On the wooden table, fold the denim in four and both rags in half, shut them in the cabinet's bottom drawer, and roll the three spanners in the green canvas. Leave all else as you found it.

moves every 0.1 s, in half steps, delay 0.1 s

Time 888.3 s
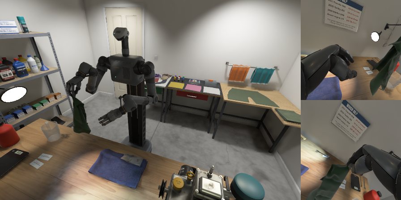C529 R369612455488594468468466412000t517551619i524556624m506557626r487550621e358642546 L417649438418555514528518594027t517475624i526431625m506431624r485431621e507655527

L460520514514490524500e494502517
L460520514513490522500e490502518
L460520516513492522500e488500518
L458522516513492522500e486502516
L458522514514490524500e482502517
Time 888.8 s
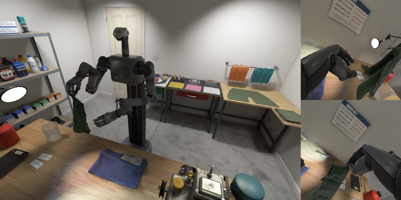C529 R369612455488594468468466412000t517551619i524556624m506557626r487550621e358642546 L405654442407534512516511598026t517475624i525432625m506432624r485432621e506655532

L458520514511490523500e476502515
L455520510511488519500e466502517
L452520505508486517500e448502521
L450518501506486517500
L452516503506488515500
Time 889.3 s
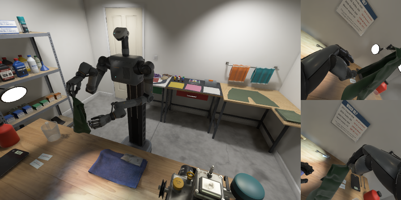C529 R369612455488594468468466412000t517551619i524556624m506557626r487550621e358642546 L393659444401514504504503600026t517475624i525432625m506432624r485432621e497656537

L470510502505492509500
L490504501
hold
hold
hold
